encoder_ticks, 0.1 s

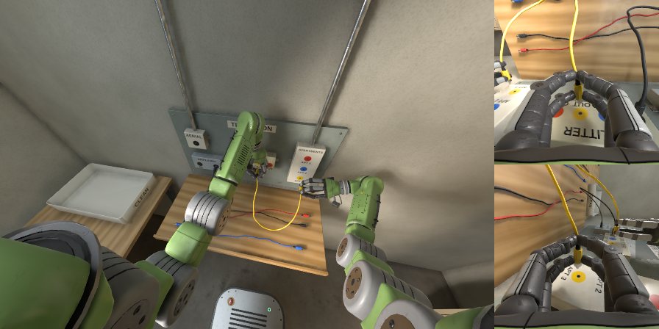R joints 24 33 -1 60 126 -146 -41, 564 -175 183, 2 93 -37, -4 37 93, 0, tips 18 -4 146, 18 5 147, -18 13 146, -18 -10 145. L joints -14 15 64 36 126 151 38, 572 39 254, -2 -14 -99, 11 98 -14, 0, tips 19 6 146, 18 -7 148, -18 -8 145, -18 16 145. Torso joints 829. Base. Head 9 48. Camera 113 11 823, 66 11 -75, 16 -99 0
2318,2429,2035,2732,3478,391,1581,0,18,-4,146,18,5,147,-18,13,146,-18,-10,145,1888,2222,2773,2463,3477,3772,2484,0,19,6,146,18,-7,148,-18,-8,145,-18,16,145,829,0,0,2048,2152,2595

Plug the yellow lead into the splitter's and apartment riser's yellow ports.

2317,2426,2036,2735,3477,392,1582,0,18,30,119,18,-41,105,-18,-33,111,-18,34,110,1890,2220,2775,2463,3476,3772,2482,0,18,-30,121,18,41,104,-18,37,108,-18,-30,113,829,0,0,2048,2153,2593
